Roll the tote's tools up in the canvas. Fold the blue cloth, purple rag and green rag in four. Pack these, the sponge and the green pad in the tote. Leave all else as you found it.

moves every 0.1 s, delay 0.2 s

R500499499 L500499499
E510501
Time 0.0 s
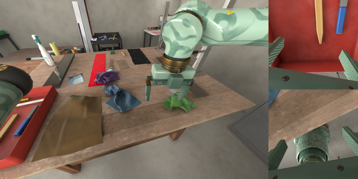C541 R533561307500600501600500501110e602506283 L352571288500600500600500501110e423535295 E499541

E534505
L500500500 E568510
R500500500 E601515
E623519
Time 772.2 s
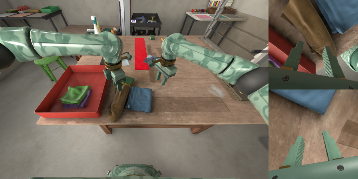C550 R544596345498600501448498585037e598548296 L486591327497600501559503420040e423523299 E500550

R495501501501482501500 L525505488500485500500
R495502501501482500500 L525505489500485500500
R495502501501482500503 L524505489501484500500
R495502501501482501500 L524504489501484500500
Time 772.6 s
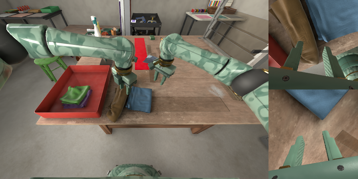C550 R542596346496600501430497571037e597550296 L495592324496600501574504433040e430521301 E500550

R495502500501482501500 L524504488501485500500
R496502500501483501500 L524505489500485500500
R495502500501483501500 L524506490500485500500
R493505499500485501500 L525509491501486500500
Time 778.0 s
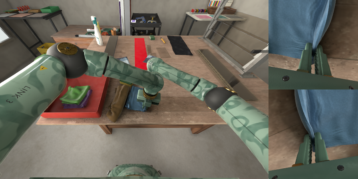C550 R528621345493600501402493517007e585568294 L521620316493600501598508483008e462534302 E500550

R500501500
L499502499
hold
hold
L500501499
hold
hold
L500502499
hold
hold
hold
L500501499
hold
hold
hold
L500502499
hold
hold
L500501499
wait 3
L500502499
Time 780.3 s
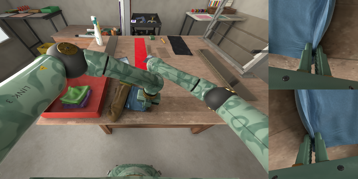C550 R528621345493600501402493517008e585568295 L521620316493600501598508483008e462534302 E500550

hold
hold
L500501499
hold
R500502500
R500501500
L500502499
hold
hold
L500501499
hold
hold
hold
L500502499
hold
L500501499
hold
hold
hold
L500502499
hold
L500501499
hold
hold
hold
L500502499
hold
hold
L500501499
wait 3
R500500500
R500497500 L500498499
R500492500 L500493499
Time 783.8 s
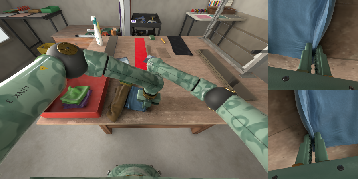C550 R528621345493600501402493517008e585568295 L521620316493600501598508483008e462534302 E500550

R499485500 L499487499
R498480500 L498483500
R496479500 L495481501
R494480500 L493481500
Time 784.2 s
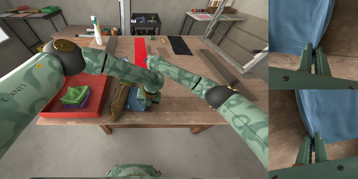C550 R528616345493600501402493517007e585566296 L521616316493600501598507483008e461530302 E500550

R492480500 L492481501
R491480501 L491481501
R490480501 L490481501
R490481501 L491482501
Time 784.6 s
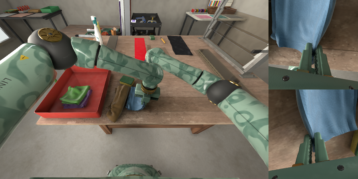C550 R525608345493600502402493517007e584562297 L518609316493600501598507483007e458526302 E500550

R492480501 L492481501
R493480500 L493480501
R495479500 L494480501
R496479500 L496480500
